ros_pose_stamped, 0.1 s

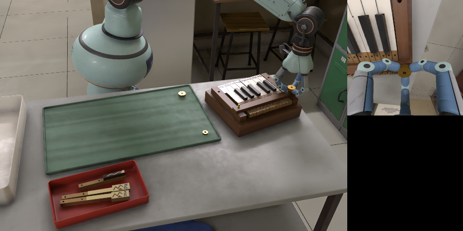R 563 -337 89, 0 0 -100, 100 -10 0, 21, tips 0 -20 132, 15 9 132, -15 9 132. Base. Camera 192 -1398 818, -2 78 -63, 100 4 1
pose: {position: {x: 0.5635, y: -0.3365, z: 0.0891}, orientation: {x: 0.740, y: 0.672, z: -0.002, w: 0.001}}
gripper: {position: 0.0211}
thumb: {thumb_x: 0.0000, thumb_y: -0.0198, thumb_z: 0.1320}
index: {index_x: 0.0155, index_y: 0.0094, index_z: 0.1320}
middle: {middle_x: -0.0151, middle_y: 0.0092, middle_z: 0.1322}
base: {forward: 0.0000, left: 0.0000, turn_left: 0.000}

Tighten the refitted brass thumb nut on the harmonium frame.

pose: {position: {x: 0.5623, y: -0.3357, z: 0.0902}, orientation: {x: 0.869, y: 0.494, z: 0.001, w: 0.000}}
gripper: {position: 0.0061}
thumb: {thumb_x: 0.0000, thumb_y: -0.0158, thumb_z: 0.1298}
index: {index_x: 0.0103, index_y: 0.0054, index_z: 0.1287}
middle: {middle_x: -0.0096, middle_y: 0.0050, middle_z: 0.1286}
base: {forward: 0.0000, left: 0.0002, turn_left: 0.000}
